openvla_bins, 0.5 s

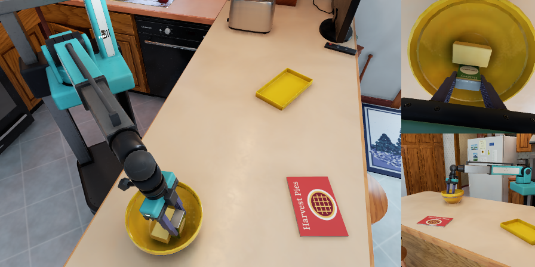R -70 265 837, 28 70 65, 32 -71 63, 57. Camera 877, -2 -67 -74

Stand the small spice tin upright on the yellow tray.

140 62 83 128 128 128 109
